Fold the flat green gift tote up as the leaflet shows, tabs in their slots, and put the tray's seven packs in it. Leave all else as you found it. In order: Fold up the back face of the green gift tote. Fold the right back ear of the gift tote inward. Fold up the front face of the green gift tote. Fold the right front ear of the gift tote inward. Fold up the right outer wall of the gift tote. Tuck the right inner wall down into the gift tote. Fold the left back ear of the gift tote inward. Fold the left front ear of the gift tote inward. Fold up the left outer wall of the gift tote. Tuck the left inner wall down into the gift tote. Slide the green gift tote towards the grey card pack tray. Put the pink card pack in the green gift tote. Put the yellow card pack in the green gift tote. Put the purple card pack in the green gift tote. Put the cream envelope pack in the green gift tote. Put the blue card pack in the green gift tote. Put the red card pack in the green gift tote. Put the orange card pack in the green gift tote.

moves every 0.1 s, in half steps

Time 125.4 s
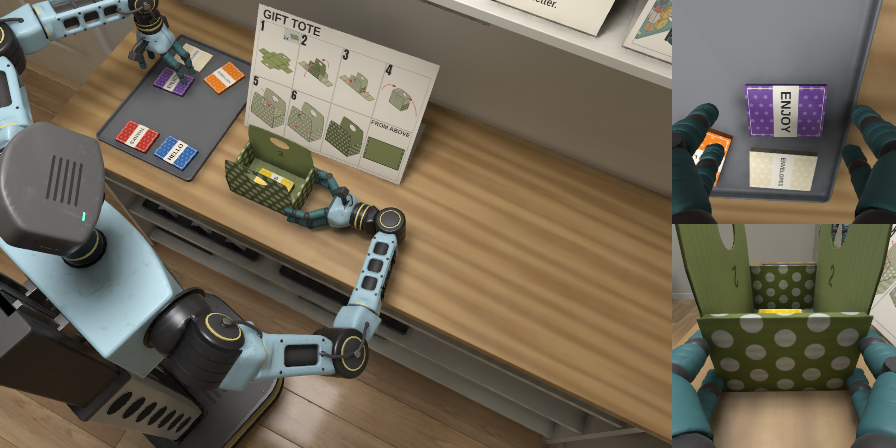C565 R485776395412517544545500590103t519442631i519561631m481560632r481442632e504757301 L397766481500600499409501541101t518559631i519442631m481441631r481558631e338702433

hold
hold
L500530500
L500560500
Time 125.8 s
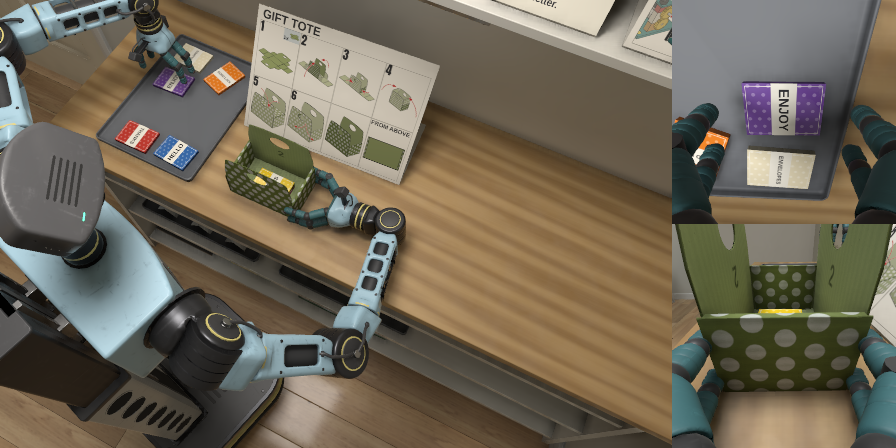C565 R485776395412517544545500590103t519442631i519561631m481560632r481442632e504757301 L397767481500600500408500540101t518559631i519442631m481441631r481558631e338702433

L498578499
L498572499
L498548499
L500524497
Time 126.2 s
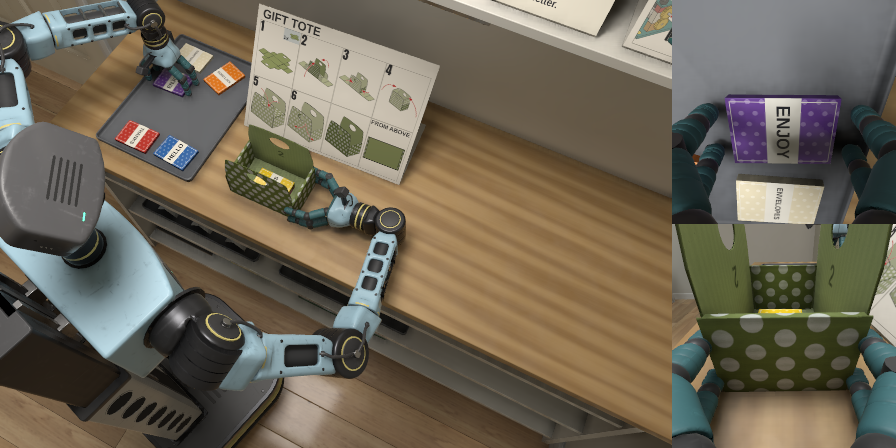C565 R485776395412517544545500590103t519442631i519561631m481560632r481442632e504757301 L397779481500600500408500540101t518559631i519442631m481441631r481558631e340705434

hold
Lt500494500i500505500m500506500r500494500
L498502499t500498501i500503501m500503501r500497501
Lt500493502i500510502m500510502r500489502
Lt500488502i500518502m500518502r500482502
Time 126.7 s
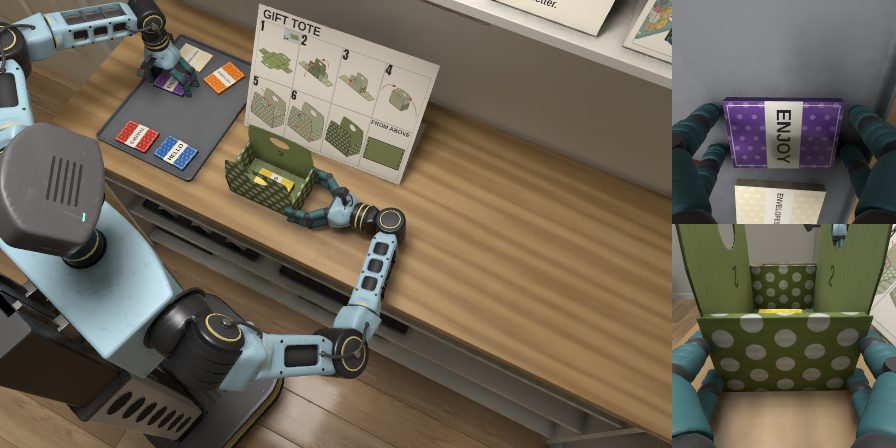C565 R485776395412517544545500590103t519442631i519561631m481560632r481442632e504757301 L397780481500600500408500540097t518557632i519444632m481443632r481556631e339706434

Lt500487501i500520502m500520502r500480502
hold
Lt500492500i500515500m500515500r500484500
hold
Rt499533502i501454501m501460501r501537501 L498500499
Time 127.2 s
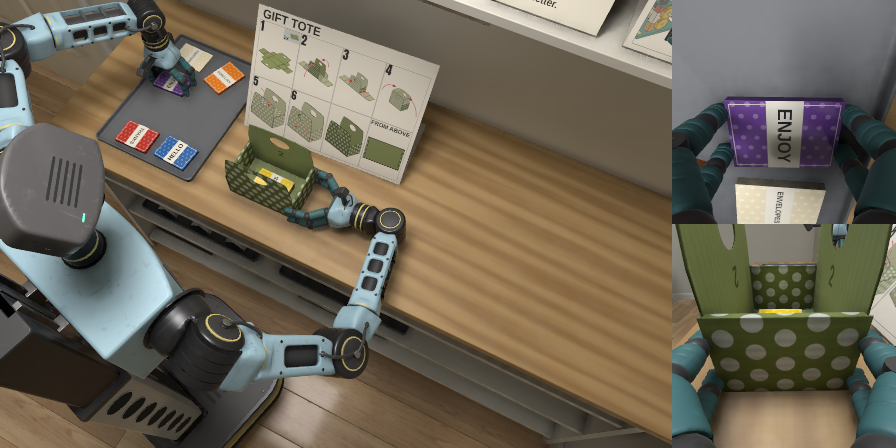C565 R485776395412517544545500589103t519442631i519561631m481560632r481442632e504757301 L397780481500600500408500540084t518551632i519450632m481450632r481550632e339705434

L498480499
L498454499
L498432499
L500428497
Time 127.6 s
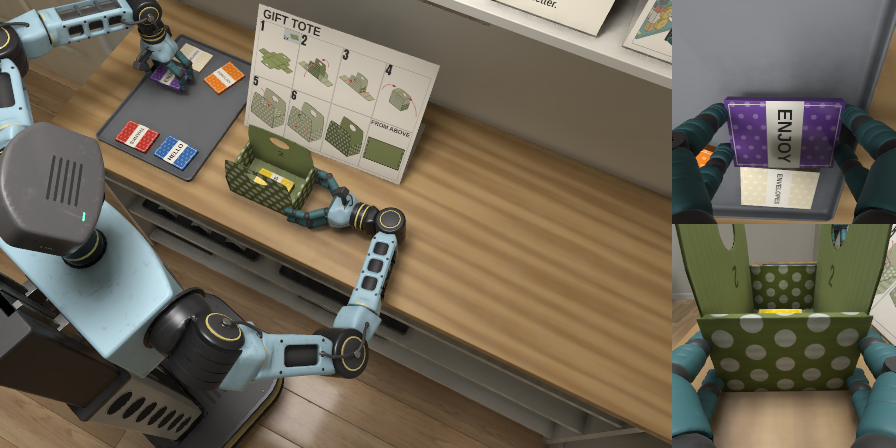C565 R485776395412517544545500590103t518442631i519561631m481560632r481442632e504757301 L397772481500600500408500540084t518551632i519450632m481450632r481550632e338704433

L500448497
L501472498
hold
hold
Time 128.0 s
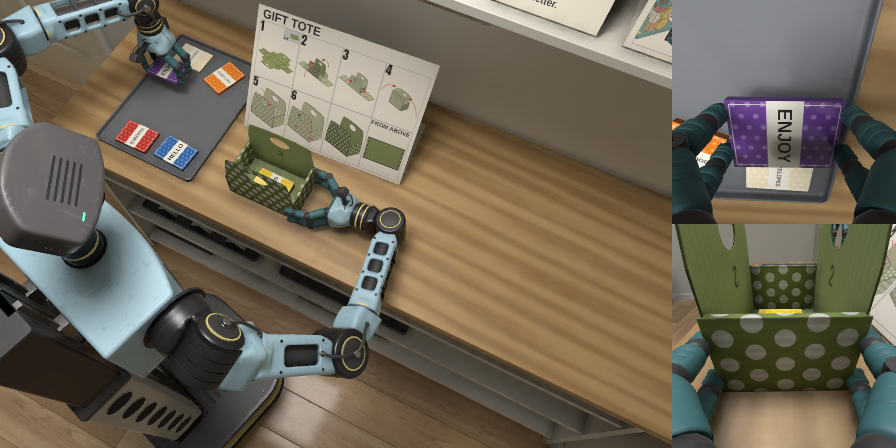C565 R485776395412517544545500590103t518442631i519561631m481560632r481442632e504757301 L397768481500600500408500540084t518551632i519450632m481450632r481550632e338703433

L498498499
hold
L508484478
L529458443
L546444408
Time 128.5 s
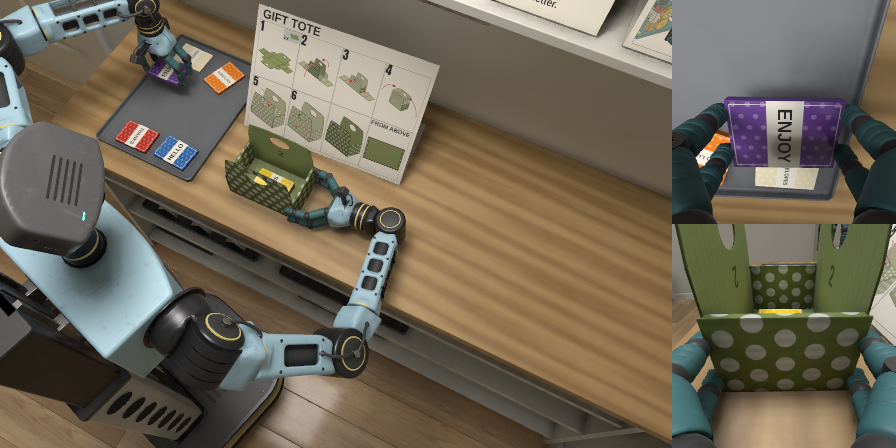C565 R485776395412517544545500590103t518442631i519561631m481560632r481442632e504757301 L399764476500600500408500540084t518551632i519450632m481450632r481550632e337703432

L557450383
L564468370499502502500e506482500
L567486362497504500500e516478503
L570494359497506500500
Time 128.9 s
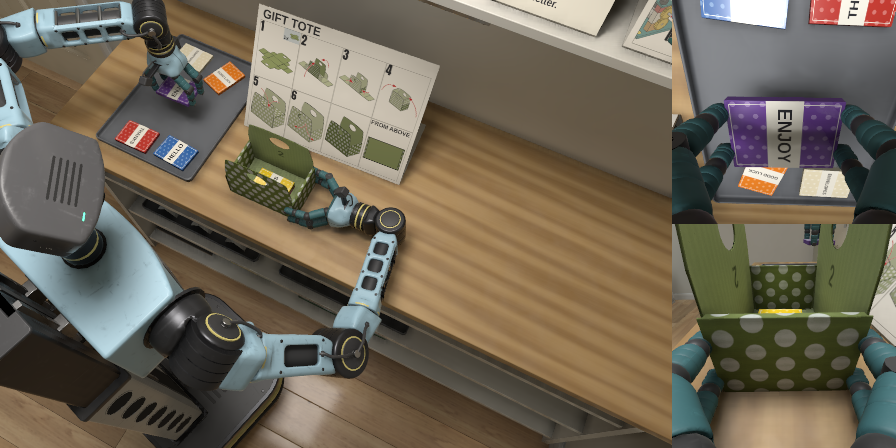C565 R485776395412517544545500590103t518442631i519561631m481560632r481442632e504757301 L410759455500600501409499541084t518551632i519450632m481450632r481550632e337700432

L570498356
L571500358497506500500
L573500362
L580500376e587466515
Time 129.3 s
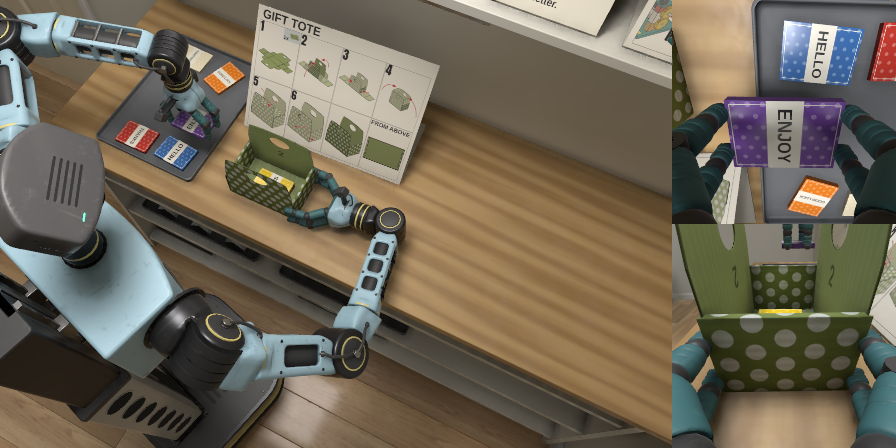C565 R485776395412517544545500590103t518442631i519561631m481560632r481442632e504757301 L422759432499600501410499544084t518551632i519450632m481450632r481550632e345696434

L589500395e604466511
L598500416498502499500e615464505
L606500428e625444487
L610500435e632422464
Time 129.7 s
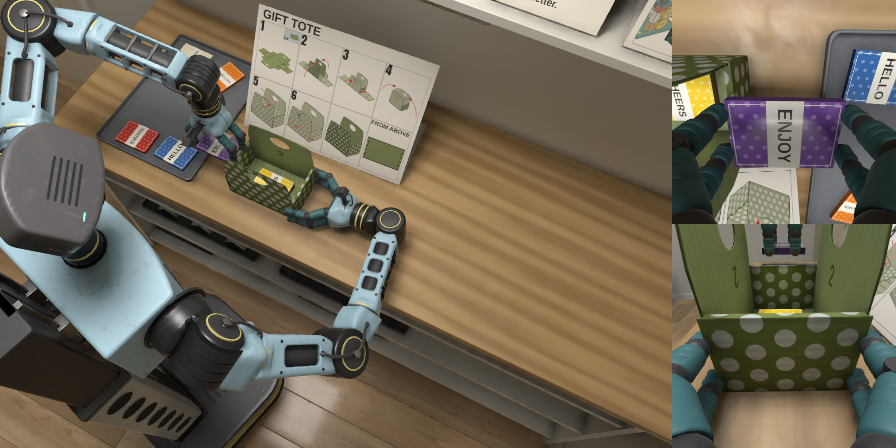C565 R485776395412517544545500590103t518442631i519561631m481560632r481442632e504757301 L439759417499600501411499545084t518551632i519450632m481450632r481550632e364689435

L612500436e634416444
L611498437e628434436
L611498437e620458435
L597510444e604482445
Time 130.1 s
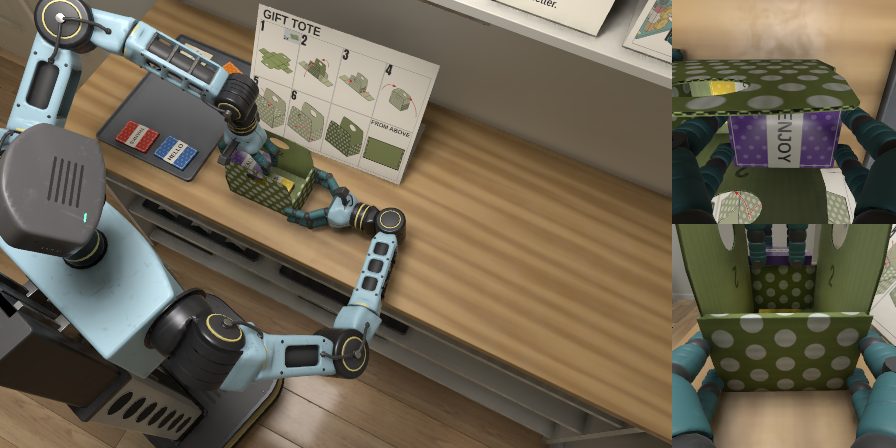C565 R485776395412517544545500590103t518442631i519561631m481560632r481442632e504757301 L458759407498600500410498545084t518551632i519450632m481450632r481550632e387677425

L569534457e582498458
L541558475e559510472
L518576489e546516481
L505568497t500496501i500507501m500507501r500492501e532516488
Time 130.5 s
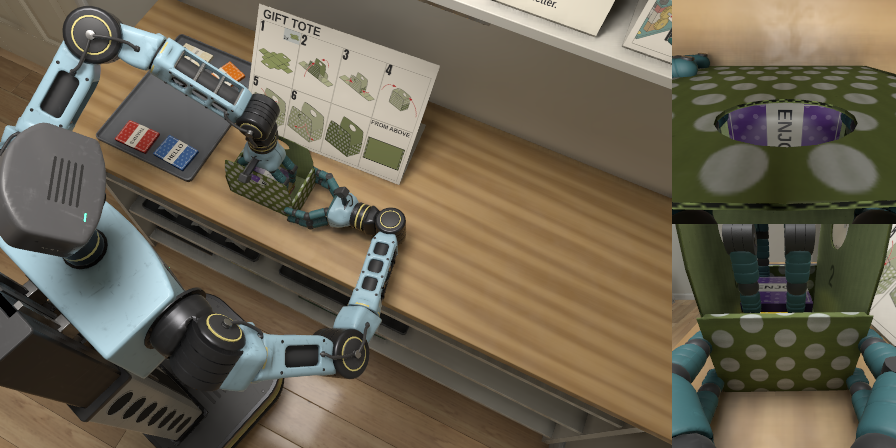C565 R485776395412517544545500590103t518442631i519561631m481560632r481442632e504757301 L465768403499600500410499545084t518551632i519450632m481450632r481550632e399678419

L500544497t500499500i500499500m500499500r500499500e518510495
L498520499t500502500i500498500m500498500r500502500e507504498
R498502499 Lt500504500i500496500m500496500r500504500
Lt500504500i500497500r500504500
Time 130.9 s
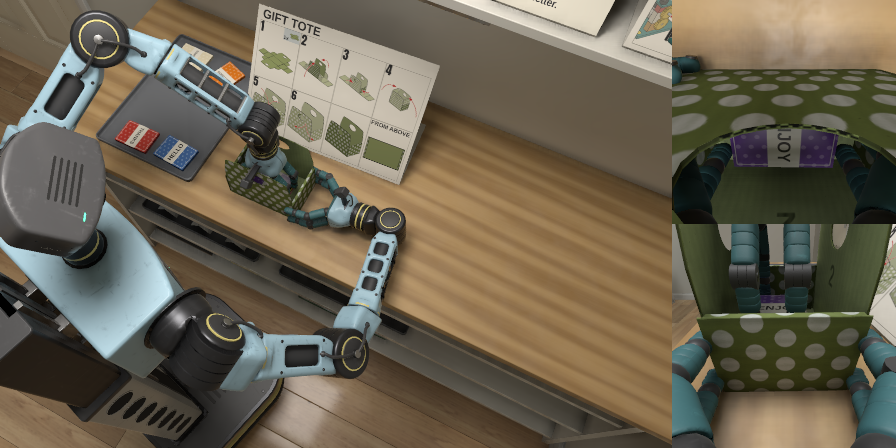C565 R485776395412517544545500590103t518442631i519561631m481560632r481442632e504757301 L465773403500600500410499545090t518554632i519447632m481447632r481553632e401679418

Lt500503500
Lt500503500i500497500m500497500r500503500
Li500497499m500497499
Lt500502499i500497499r500503499
Lm500498499
L498476499
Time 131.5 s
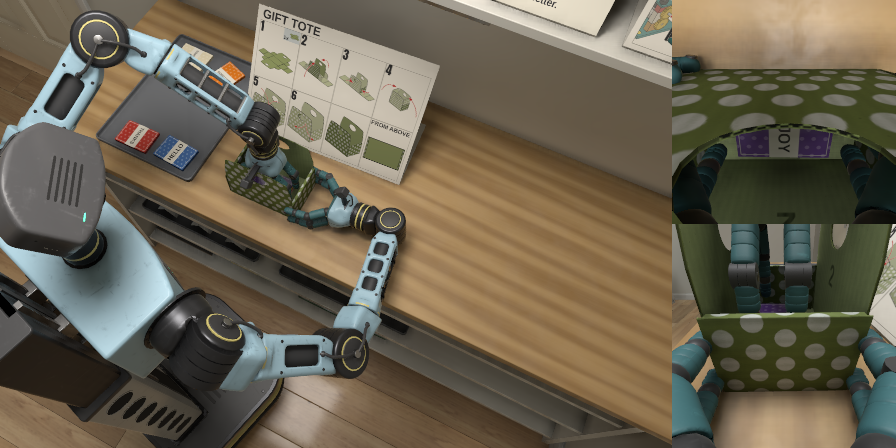C565 R485776395412517544545500590103t518442631i519561631m481560632r481442632e504757301 L465772403500600500410500545098t518557631i519443631m481443631r481557631e401679418

L497438500i500499500
L482418508
L452426524
L418452542
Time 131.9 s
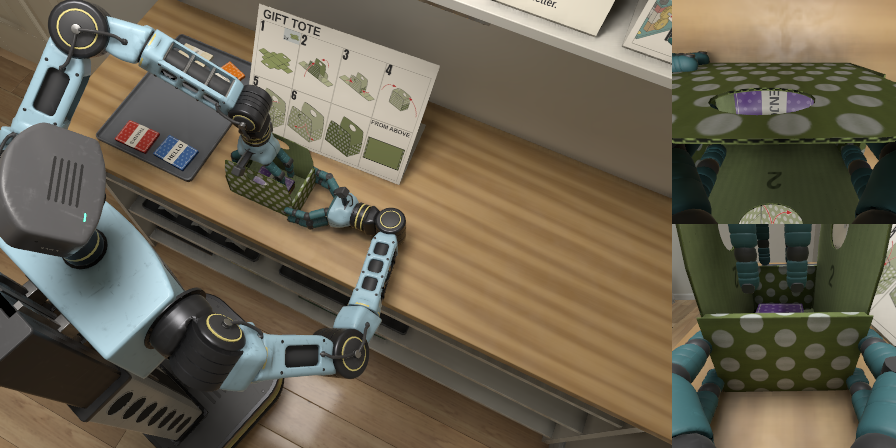C565 R485776395412517544545500590103t518442631i519561631m481560632r481442632e504757301 L461761405500600500410500545099t518558631i519442631m481442631r481558631e395673419

L389476560
L374490568t500501500m500499500r500501500
L367498570
L369500574
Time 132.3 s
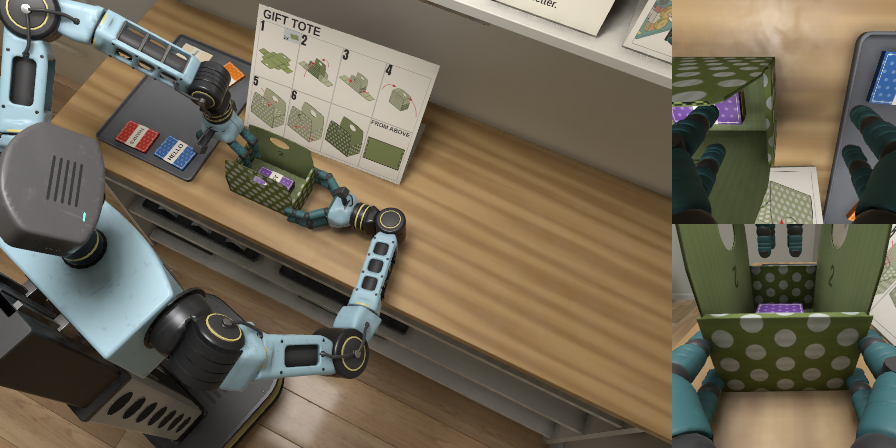C565 R485776395412517544545500590103t518442631i519561631m481560632r481442632e504757301 L441759416501600500411501545100t518559631i519442631m481442631r481559631e374670425

L376502578e362542530
L396506592e372576537
L421510612500502503500e395598538
L441514632e424608535
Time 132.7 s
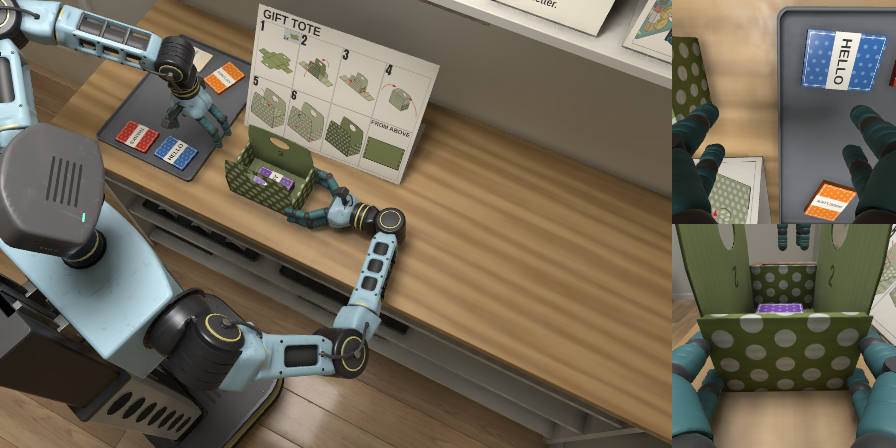C565 R485776395412517544545500589103t518442631i519561631m481560632r481442632e504757301 L424759433501600499411501545100t518559631i519442631m481441631r481559631e352681430

L453516642e451596526
L457516646e474572517
L459516647503502503500e494542510
L462516647i500499500e509528511
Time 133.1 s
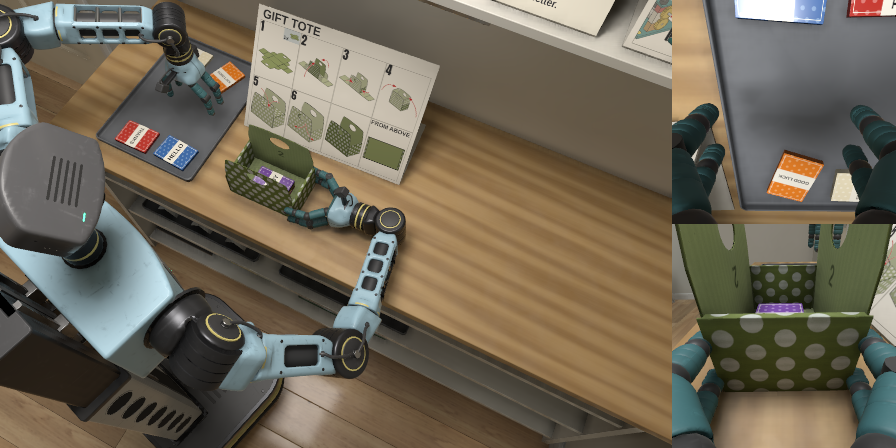C565 R485776395412517544545500590103t518442631i519561631m481560632r481442632e504757301 L417762457500600499411501546100t518559631i519442631m481441631r481559631e345694434

L462516647e521528513
L463516646
L462516647503502500500
L463514646
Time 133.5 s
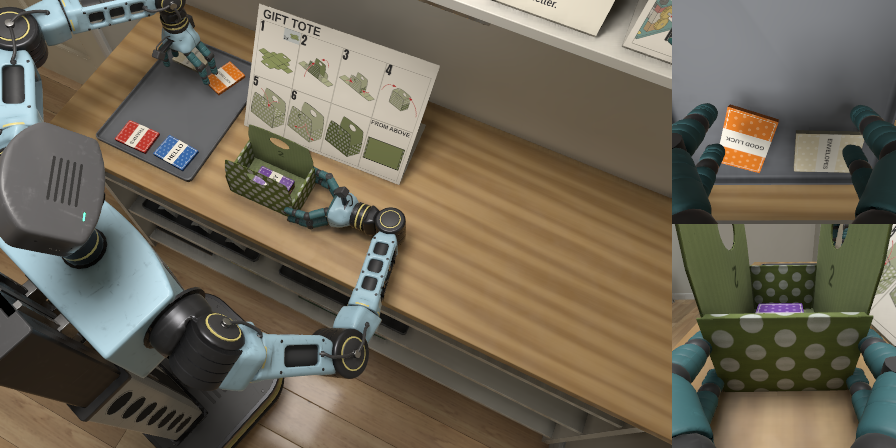C565 R485776395412517544545500590103t518442631i519561631m481560632r481442632e504757301 L411765482500600498412501547101t518559631i519441631m481441631r481559631e350698436

L463514646
L470512620504502501500
L481506574
hold
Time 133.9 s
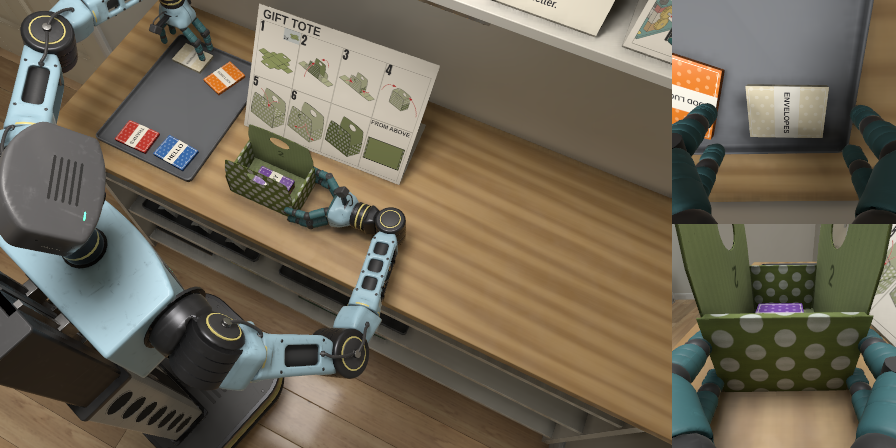C565 R485776396412517544545500590103t518442631i519561631m481560632r481442632e504757301 L407766501500600499412501548101t518559631i519441631m481441631r481559631e363703438

hold
hold
hold
L498532499
